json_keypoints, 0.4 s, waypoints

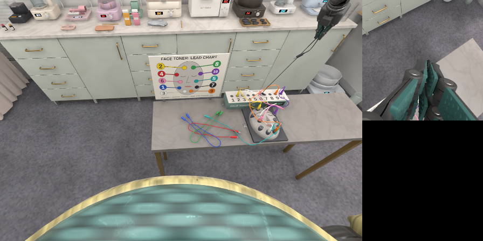R 923 -651 418, 34 -35 -87, -72 -70 0, 3. Base. Camera 125 -2 810, 60 0 -80, 0 -100 0
{"arm": {"points": [882.3, -609.0, 522.4, 931.3, -643.3, 417.7, 914.9, -659.1, 417.7]}, "base": [0.0, 0.0, 0.000]}

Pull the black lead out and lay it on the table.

{"arm": {"points": [883.6, -614.3, 534.7, 932.4, -650.5, 430.7, 918.0, -664.4, 430.7]}, "base": [0.0, 0.0, -0.001]}
